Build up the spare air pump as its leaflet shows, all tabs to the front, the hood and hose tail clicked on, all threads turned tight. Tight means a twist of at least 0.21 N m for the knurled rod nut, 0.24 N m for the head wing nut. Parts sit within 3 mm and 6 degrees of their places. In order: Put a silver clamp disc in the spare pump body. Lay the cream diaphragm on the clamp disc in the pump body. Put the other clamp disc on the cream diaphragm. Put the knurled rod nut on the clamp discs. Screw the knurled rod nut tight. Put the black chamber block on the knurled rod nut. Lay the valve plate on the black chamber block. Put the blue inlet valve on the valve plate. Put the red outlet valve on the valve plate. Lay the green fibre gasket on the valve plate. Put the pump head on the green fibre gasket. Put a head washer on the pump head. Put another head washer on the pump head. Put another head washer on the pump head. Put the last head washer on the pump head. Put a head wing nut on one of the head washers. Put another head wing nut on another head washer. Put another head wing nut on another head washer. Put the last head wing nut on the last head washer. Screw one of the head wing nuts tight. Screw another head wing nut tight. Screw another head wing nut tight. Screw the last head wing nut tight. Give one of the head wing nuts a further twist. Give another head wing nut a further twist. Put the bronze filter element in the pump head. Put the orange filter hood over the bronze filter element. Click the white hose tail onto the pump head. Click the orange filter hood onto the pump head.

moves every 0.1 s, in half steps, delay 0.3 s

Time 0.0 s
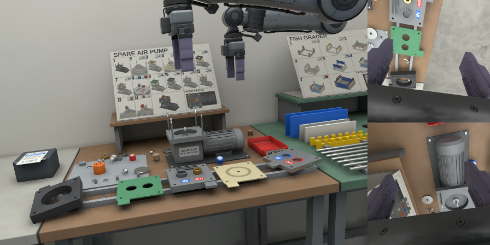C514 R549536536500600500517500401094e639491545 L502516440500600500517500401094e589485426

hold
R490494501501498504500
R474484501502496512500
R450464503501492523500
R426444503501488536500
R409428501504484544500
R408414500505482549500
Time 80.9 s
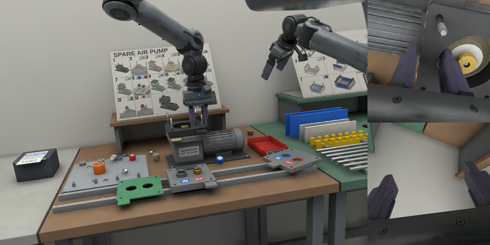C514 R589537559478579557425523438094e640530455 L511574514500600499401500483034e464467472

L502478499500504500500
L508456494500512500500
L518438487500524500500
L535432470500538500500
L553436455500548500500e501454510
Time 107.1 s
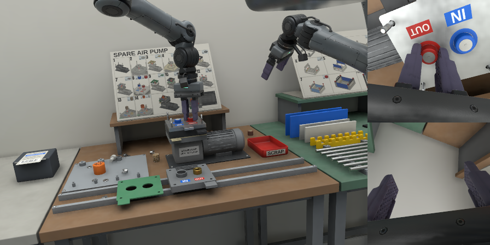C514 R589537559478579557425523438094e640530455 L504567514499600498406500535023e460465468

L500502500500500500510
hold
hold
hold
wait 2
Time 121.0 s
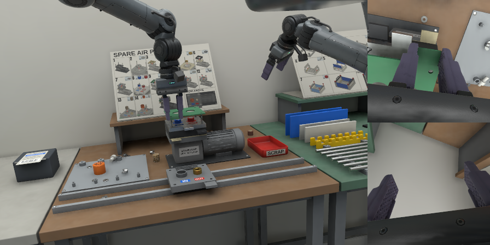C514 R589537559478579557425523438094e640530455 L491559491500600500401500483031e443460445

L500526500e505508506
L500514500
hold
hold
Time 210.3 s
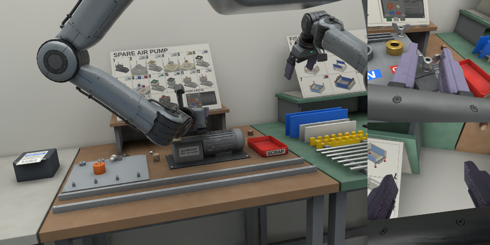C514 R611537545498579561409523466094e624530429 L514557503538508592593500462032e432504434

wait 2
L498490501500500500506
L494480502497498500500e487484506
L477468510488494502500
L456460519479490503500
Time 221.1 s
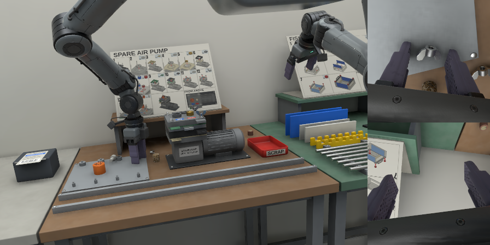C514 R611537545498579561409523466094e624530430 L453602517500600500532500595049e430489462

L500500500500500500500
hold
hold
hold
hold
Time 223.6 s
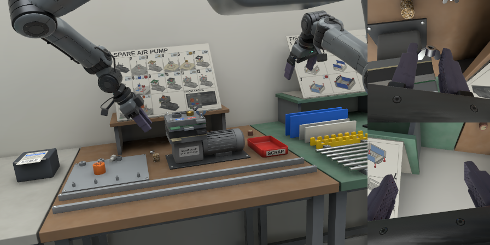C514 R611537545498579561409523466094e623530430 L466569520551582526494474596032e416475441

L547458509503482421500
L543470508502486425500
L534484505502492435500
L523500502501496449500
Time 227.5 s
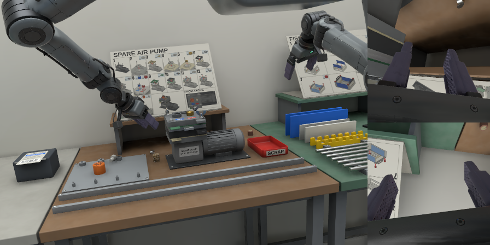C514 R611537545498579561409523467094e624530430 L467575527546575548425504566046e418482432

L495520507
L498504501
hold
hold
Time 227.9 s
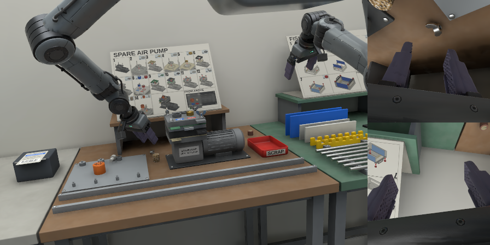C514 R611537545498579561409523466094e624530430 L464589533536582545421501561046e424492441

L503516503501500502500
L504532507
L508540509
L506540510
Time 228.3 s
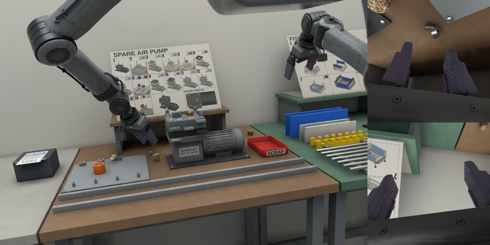C514 R611537545498579561409523466094e624530430 L463590534535582545420501561046e424492441

L505532506
L504520505
hold
hold
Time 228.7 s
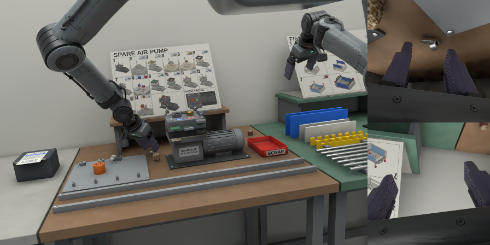C514 R611537545498579561409523466094e624530430 L464597535534582545420500561046e429497444

hold
hold
L500500500500500500460
L500500500500500500460
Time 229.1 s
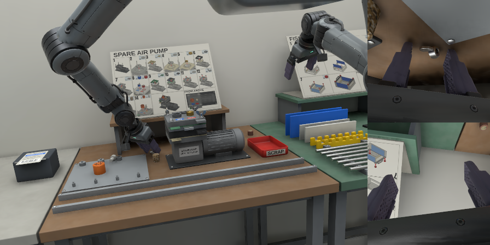C514 R611537545498579561409523466094e624530430 L465601536534582545420500561046e430499445

L500500500500500500460
hold
L500500500500500500460
hold
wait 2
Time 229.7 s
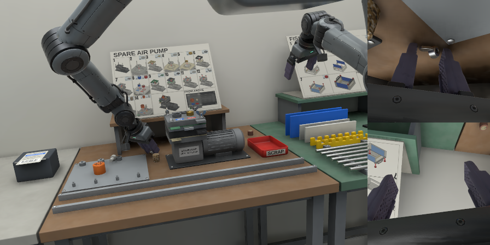C514 R611537545498579561409523466094e623530430 L465601536534582545420500561028e430499445

hold
hold
hold
L500500500500500500540
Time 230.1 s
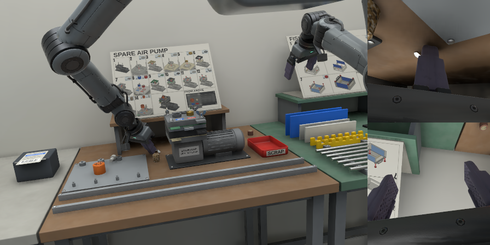C514 R611537545498579561409523466094e623530430 L465601536534582545420500561000e430499445

L500500500500500500540
L500500500500500500540
L500500500500500500540
L500500500500500500540
L500500500500500500530
hold
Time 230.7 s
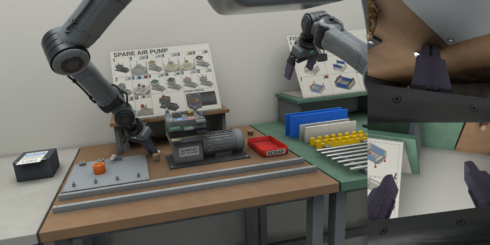C514 R611537545498579561409523466094e623530430 L465601536534582545420500561009e430499445

hold
L500498500
L499494498
L496486495
L495478494
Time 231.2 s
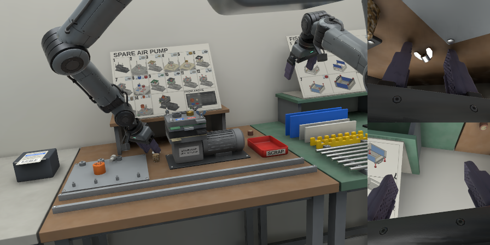C514 R611537545498579561409523466094e623530430 L465601536534582545420500561046e430499445

L494468492
L494464492
L494466492
L495476494
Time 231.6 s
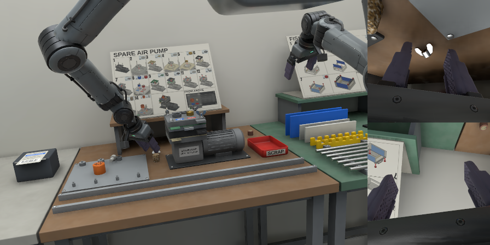C514 R611537545498579561409523466094e623530430 L464598535534583545420500561046e428497443

L497486497
L499494498
hold
hold
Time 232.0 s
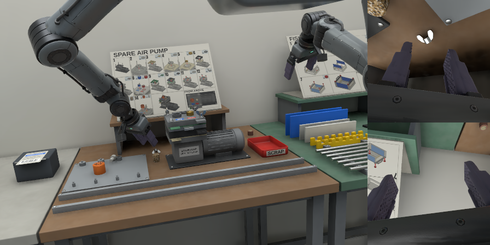C514 R611537545498579561409523466094e623530430 L463591534534583545420500560046e425493441

L502498506504490499468
L503496513510478497500
L508496519518464493500
L510494531526452491500e514526467
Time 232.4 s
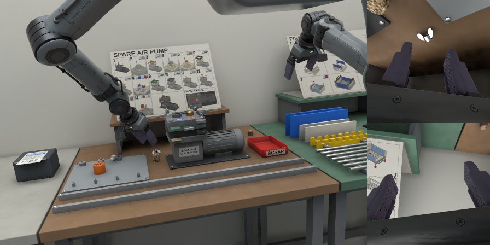C514 R611537545498579561409523466094e623530430 L463590534534582545420500561046e424492440

L517494538528452489500
L521496543523460490500
L521500537515476493500
L516502528507488496500
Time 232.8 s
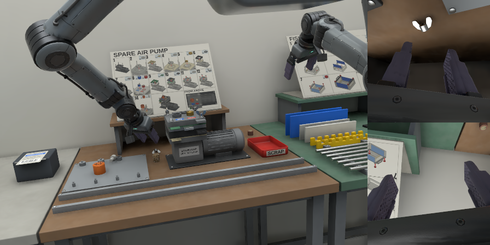C514 R611537545498579561409523466094e623530430 L464589538524574563408498538046e426496435

L507502518
hold
hold
hold
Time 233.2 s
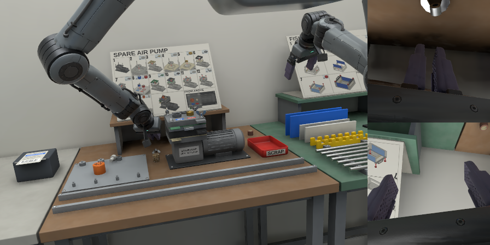C514 R611537545498579561409523466094e624530430 L468589546514565575402500518014e432504434

hold
L502516499503500500486
L502534499
L503540497
L500536500
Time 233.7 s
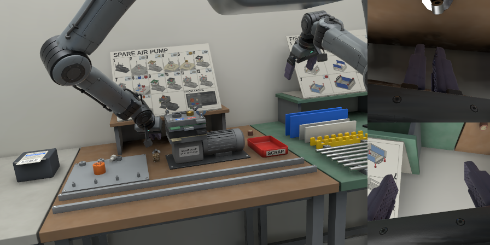C514 R611537545498579561409523466094e624530430 L468589547513565575402500518014e433504435

L500528500
L500520500
L500512500
L499508498
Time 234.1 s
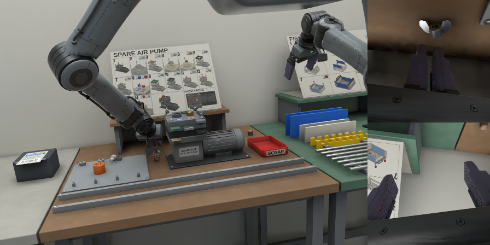C514 R611537545498579561409523466094e624530430 L469596547513564576402499518010e437508436

hold
L499500493
L497500484
L495500475
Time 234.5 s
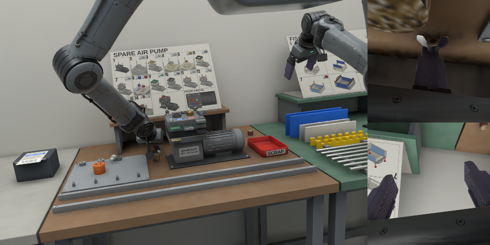C514 R611537545498579561409523466094e624530430 L469600547513564576402499518000e438510437

L494500468
L493500461
L492502460
L494502463
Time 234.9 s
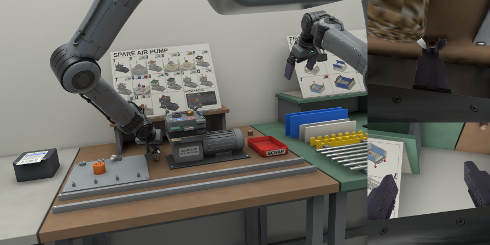C514 R611537545498579561409523466094e623530430 L468600544513564576402499518000e437509434

L496500474502500499500
L497498484
L498496494
L499490498
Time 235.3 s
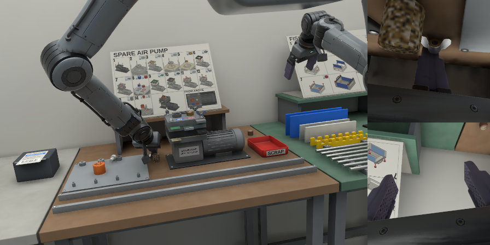C514 R611537545498579561409523466094e623530430 L466600535513564576402499518000e435507429

L500472503e483482501
L501458502
L499456498
L500462497
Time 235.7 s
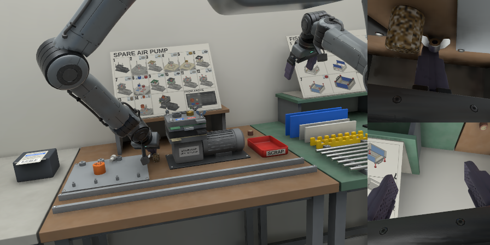C514 R611537545498579561409523466094e623530430 L466599533514564576402500518000e433506427

L500476500
hold
hold
hold
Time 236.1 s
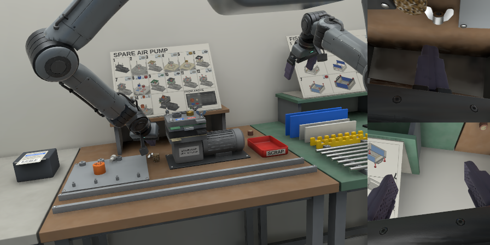C514 R611537545498579561409523466094e623530430 L466590533514564576402500518000e429500426

L500502497491506505540
L500504494478512511540
L502504493465524517540
L502506487451534523540
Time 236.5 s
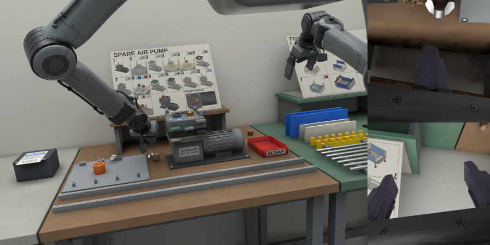C514 R611537545498579561409523466094e623530430 L466589533514564575402500519000e428499426

L500506482446538523540
L499506480446538520534
L499504483458532515500
L501500489471522509500
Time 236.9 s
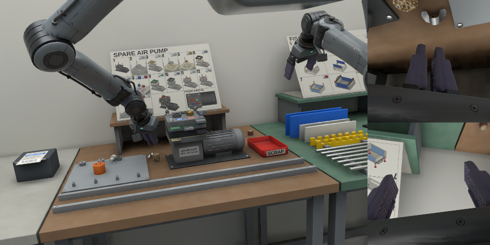C514 R611537545498579561409523466094e624530430 L467590531516585550408494539019e425495433

L500502494483510504500
L502500499
hold
hold
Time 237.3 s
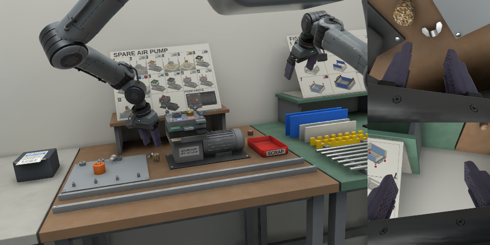C514 R611537545498579561409523466094e624530430 L466591528514597522418499558046e428495448

L501518502
L504534505498502501500
L505544503
L502544506497500500500
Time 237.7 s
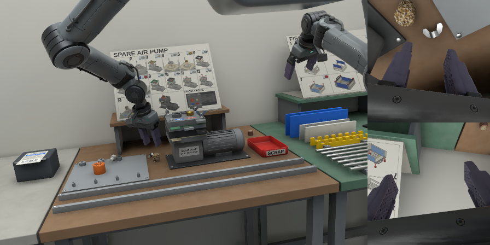C514 R611537545498579561409523466094e624530430 L466591528514597521418499558046e429496450

L503536503497500500500
L503520503
L500508500
hold
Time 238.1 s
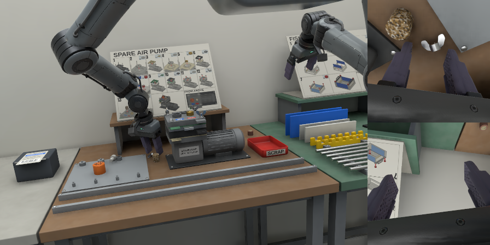C514 R611537545498579561409523466094e624530430 L467600528514597518419501558046e433500452

hold
hold
L500500500500500500460
L500500500500500500460
L500500500500500500460
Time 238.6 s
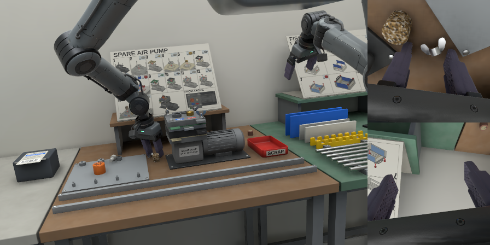C514 R611537545498579561409523466094e624530430 L467602529514597518419500559046e434501453

hold
hold
L500500500500500500462
hold
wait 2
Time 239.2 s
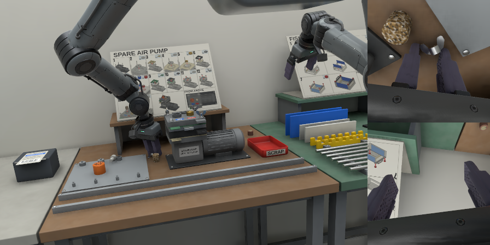C514 R611537545498579561409523466094e623530430 L467602529514597518419500559027e434501453

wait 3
L500494500
L497484497
L489466493
L480454483
L464456470e461462470
L449470459502500499500
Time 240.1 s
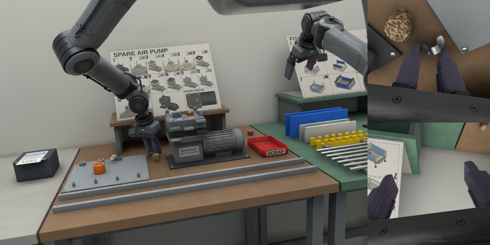C514 R611537545498579561409523466094e623530430 L467600528514597518419500559026e434500453

L449494462
L460514468
L479520481
L491516492
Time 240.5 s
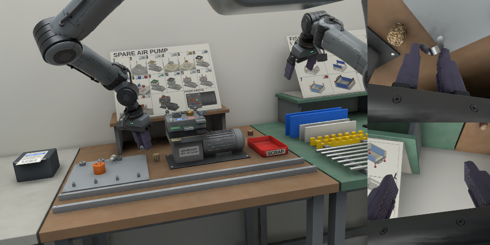C514 R611537545498579561409523466094e623530430 L458592521514597519419500558026e426493446

hold
hold
L500500500
hold
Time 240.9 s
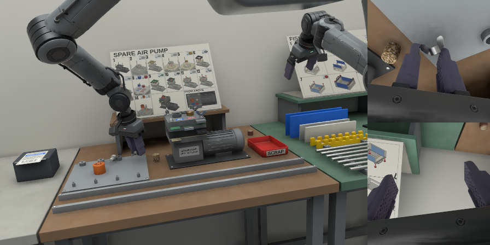C514 R611537545498579561409523466094e623530430 L454595518514597519419500559026e424491442

L500502500
L500508500
L500514500
L500520500
L500524500
L500518500
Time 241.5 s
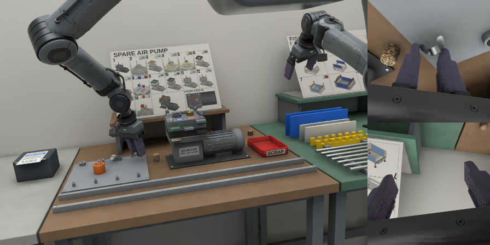C514 R611537545498579561409523466094e623530430 L454596518514597519419500559026e424492442

L500510500
hold
L500502500
hold
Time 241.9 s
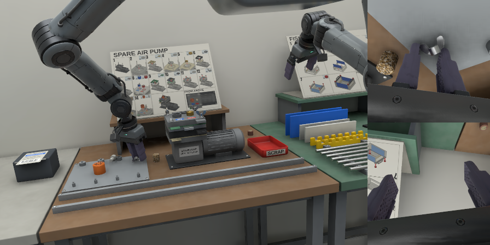C514 R611537545498579561409523466094e624530430 L454601518514597519419500559026e426494443

hold
L500502500502498499513
hold
L500502500500500500500
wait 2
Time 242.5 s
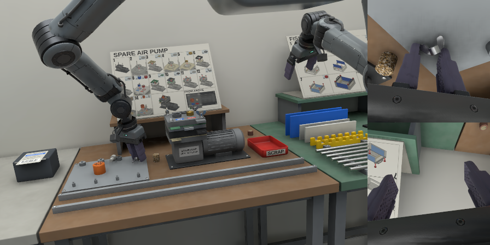C514 R611537545498579561409523466094e623530430 L454601518514597520419500558026e426494443

hold
hold
hold
L502492499500498500510
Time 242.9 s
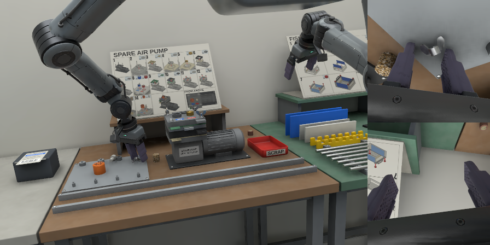C514 R611537545498579561409523466094e623530430 L454601518514597520419500558039e426494443

L500482497501496502500
L497470497507484502500
L496462495511468501500
L492464488517452499500
L491468487523440496500
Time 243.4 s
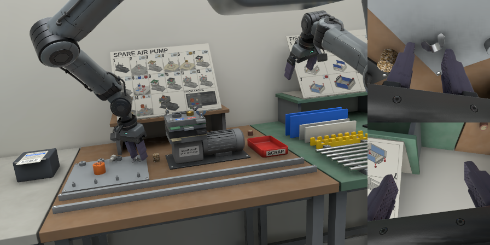C514 R611537545498579561409523466094e623530430 L454599518514597520418500557039e425493442

L493478485526436494500
L494486487526442491500
L495492491520458493500
L495496494515472495500
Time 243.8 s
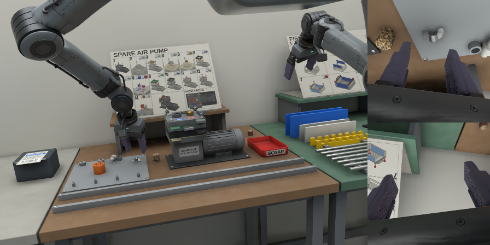C514 R611537545498579561409523466094e623530430 L452591515505593535403495525049e421488431

L497498497509486498500
hold
hold
hold
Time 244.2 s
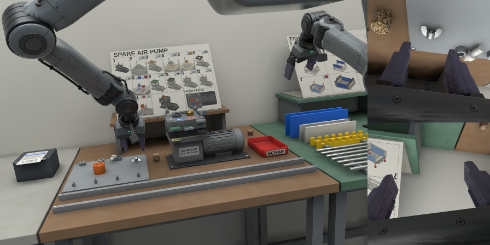C514 R611537545498579561409523466094e623530430 L451589513495587549400499490049e420487423

L500518506
L499534511e513522512
L500542513502500499500e517528514
L498542513e518530511
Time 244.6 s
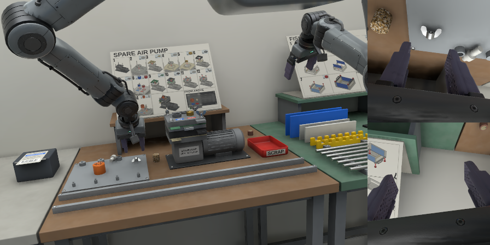C514 R611537545498579561409523466094e623530430 L451589513494586550401500489049e420487423

L498534507
L500520506
L500508503500498500500
hold
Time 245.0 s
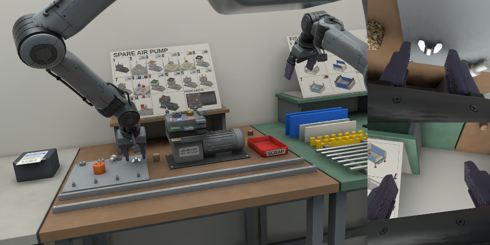C514 R611537545498579561409523466094e624530429 L451598516494586551401500489049e424493425

hold
L500502500500500500478
hold
hold
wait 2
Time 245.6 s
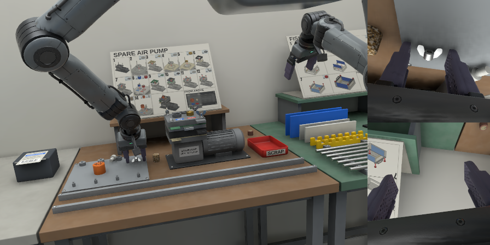C514 R611537545498579561409523466094e624530429 L451600516494586551401500488049e425495426

hold
hold
L501502502500500500492
hold
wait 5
